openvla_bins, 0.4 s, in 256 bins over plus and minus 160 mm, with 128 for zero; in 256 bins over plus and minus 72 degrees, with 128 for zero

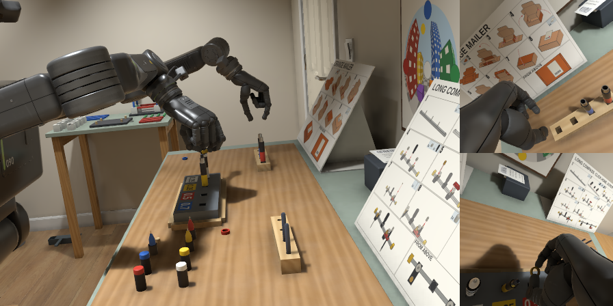R -54 2 1033, 14 94 30, 87 2 -49, 5, tips 18 32 107, 18 59 108, 6 44 69, -10 41 61, -22 40 55. L 81 -109 1366, 9 97 24, -100 9 2, 13, tips 15 -27 125, 15 -67 125, 6 -43 74, -10 -40 66, -21 -39 60. Base. Camera 371, -10 -97 -24

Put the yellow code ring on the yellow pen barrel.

122 130 144 128 124 127 6 128 128 128 128 128 128 128 128 128 128 128 128 128 128 128 128 128 128 128 128 128 34 128 128 128 128 128 128 128 128 128 128 128 128 128 128 128 128 128 128
